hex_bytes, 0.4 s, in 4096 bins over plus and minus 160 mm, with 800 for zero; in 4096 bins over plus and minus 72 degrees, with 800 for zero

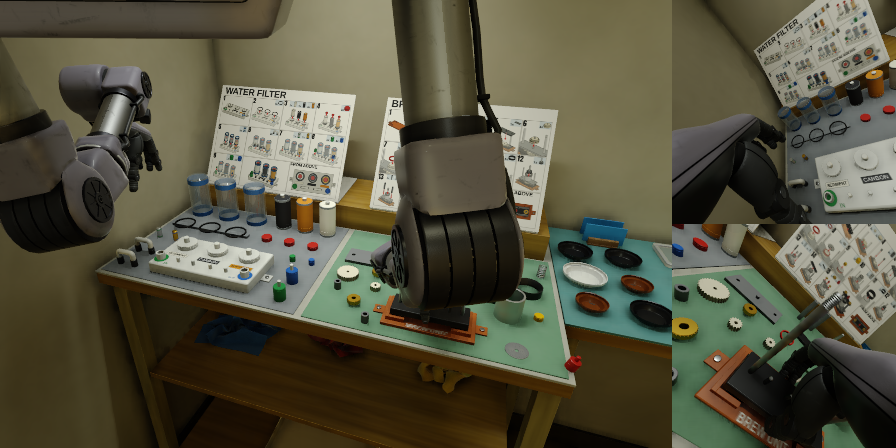R 185 537 670, 8 99 -8, 33 5 94, 50, tips 14 14 124, 23 79 125, 5 79 125, -12 43 55, -28 40 51. L -401 333 844, 0 100 0, 3 0 -100, 96, tips 15 12 123, 26 -105 124, 5 -106 125, -16 -106 122, -40 -102 103. Base. Camera 569, 0 47 88, 100 -1 0

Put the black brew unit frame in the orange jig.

8028038237817FB80CA228137FB7F67FF80D802800800800800800800800800800800800800800800800000800800800800800800800800800800800800800800800800800800
